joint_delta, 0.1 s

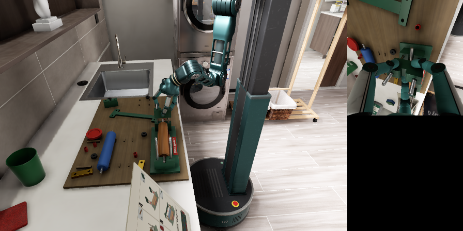R joints -49 -2 126 -47 -90 -112, 385 196 135, 32 15 -93, -85 48 -22, 32, tips 0 -25 151, 21 12 151, -20 12 154. Torso joints 835. Base. Camera 364 1038 672, -3 -83 -56, -100 5 -2

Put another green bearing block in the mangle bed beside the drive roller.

R501482465500537539485t500506498i494496497m518490491 B500500500
